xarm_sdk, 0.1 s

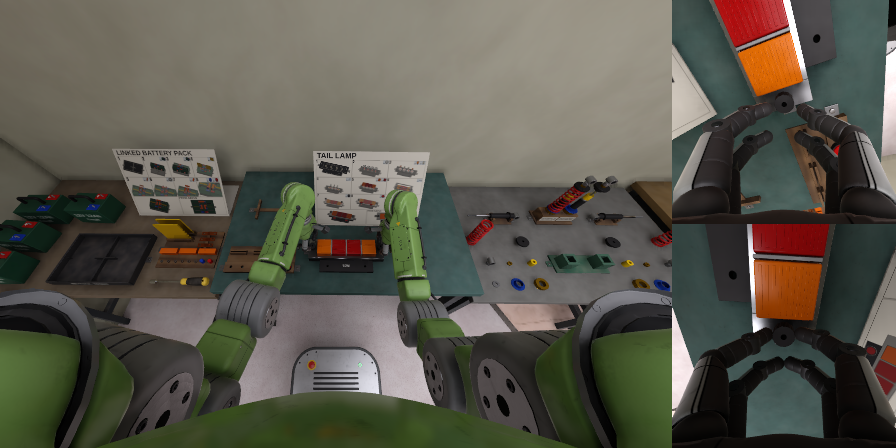R 505 -184 52, 0 0 -100, 100 7 0, 23, tips 19 -19 144, 18 20 145, -18 7 142, -18 -8 142. L 514 107 73, 0 1 -100, -94 35 0, 27, tips 18 21 147, 18 -21 147, -18 -21 146, -18 21 146. Base. Head 0 57. Camera 104 0 822, 54 0 -84, 0 -100 0
right.set_servo_cartesian([505.4, -184.5, 51.9, 179.9, 0.2, 94.3])
right.set_gripper_position(155)
right.move_thumb(19.2, -19.2, 144.2)
right.move_index(18.4, 19.8, 145.4)
right.move_middle(-18.4, 7.3, 142.1)
right.move_ring(-18.4, -7.9, 141.9)
left.set_servo_cartesian([513.5, 106.8, 72.6, 179.8, 0.3, -110.3])
left.set_gripper_position(181)
left.move_thumb(18.1, 21.5, 146.8)
left.move_index(18.4, -21.4, 147.1)
left.move_middle(-18.4, -21.0, 146.1)
left.move_ring(-18.4, 21.0, 146.3)
base.move(0.0, 0.0, 0.0)
head.move(-0.1, 56.9)

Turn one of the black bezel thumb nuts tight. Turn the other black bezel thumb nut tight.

right.set_servo_cartesian([509.4, -185.5, 52.2, 179.9, 0.1, 107.8])
right.set_gripper_position(138)
right.move_thumb(18.4, -17.1, 143.3)
right.move_index(18.4, 18.7, 145.2)
right.move_middle(-18.4, 7.1, 141.9)
right.move_ring(-18.4, -7.7, 141.7)
left.set_servo_cartesian([513.5, 106.6, 72.7, 179.8, 0.3, -110.3])
left.set_gripper_position(180)
left.move_thumb(18.1, 21.4, 146.8)
left.move_index(18.4, -20.5, 146.9)
left.move_middle(-18.4, -20.8, 146.1)
left.move_ring(-18.4, 20.7, 146.3)
base.move(0.0, 0.1, 0.0)
head.move(0.0, 56.8)
